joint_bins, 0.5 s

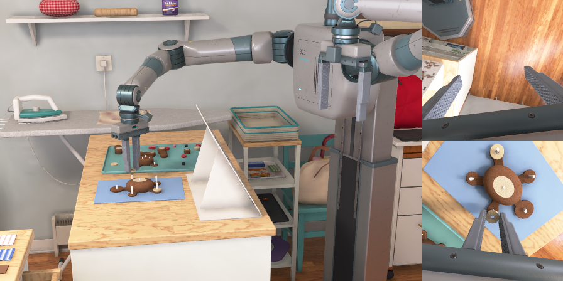R joints 85 41 -103 83 -92 74 -62, 678 -295 65, 0 0 -100, 96 27 0, 27. L joints -5 113 22 120 -62 93 -144, 407 456 398, 0 0 -100, 0 100 0, 128. Torso joints 799. Base. Camera 1360 1518 736, -46 -84 -29, -87 48 -1

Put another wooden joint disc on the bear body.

126 127 128 126 127 126 127 1 128 128 128 128 128 128 128 255 128 128 128 128
